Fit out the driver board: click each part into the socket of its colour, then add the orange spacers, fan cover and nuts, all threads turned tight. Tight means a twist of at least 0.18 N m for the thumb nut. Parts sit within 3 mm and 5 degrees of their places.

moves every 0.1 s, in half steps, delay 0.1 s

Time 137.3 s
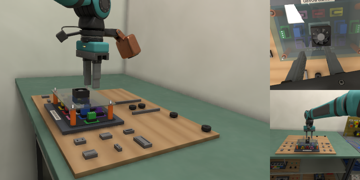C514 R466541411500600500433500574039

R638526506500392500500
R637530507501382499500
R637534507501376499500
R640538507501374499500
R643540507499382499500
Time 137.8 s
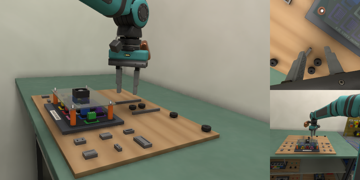C514 R493546413500600500401500511039

R643542507499394499500
R631540507499412499500
R614536506500430500500
R586530502500448500500
R559526500500466500500
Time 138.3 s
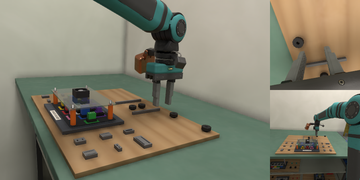C514 R521555415500600500418500443039

R533516500501480499500
R516508499
R504500499
hold
hold
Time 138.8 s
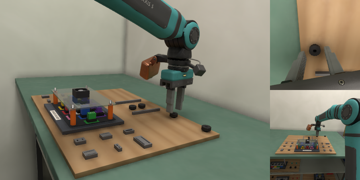C514 R529559415500600500428500431039

hold
hold
R499496499
R499494499
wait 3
R497504497
R497512497
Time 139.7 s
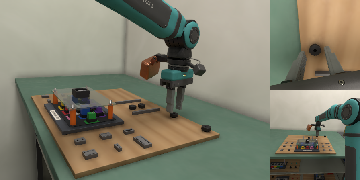C514 R529558415500600500428500431039

R499520499
R499522499
R499520499
hold
R499506499
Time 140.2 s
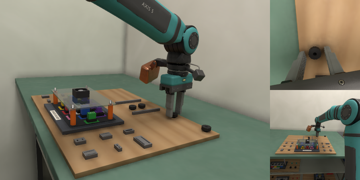C514 R528563415500600500428500431039

R499500499
R499498499500500500475
hold
hold
hold
